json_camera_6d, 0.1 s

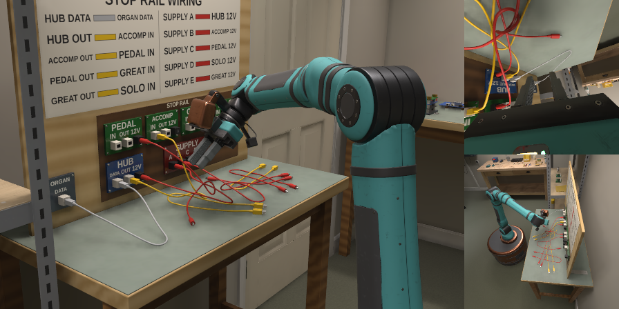R -86 17 1337, -61 77 -20, 56 23 -80, 32. Base. Camera 1374, 1 -96 -27
{"arm": {"position": [-0.086, 0.017, 1.337], "rotation": [0.562, 0.599, 0.571, 0.559, 0.233, -0.796], "gripper": 0.032}, "base": [0.000, 0.000, 0.000]}

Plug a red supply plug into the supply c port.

{"arm": {"position": [-0.091, 0.028, 1.304], "rotation": [0.462, 0.556, 0.691, 0.737, 0.192, -0.648], "gripper": 0.032}, "base": [0.000, 0.000, 0.000]}
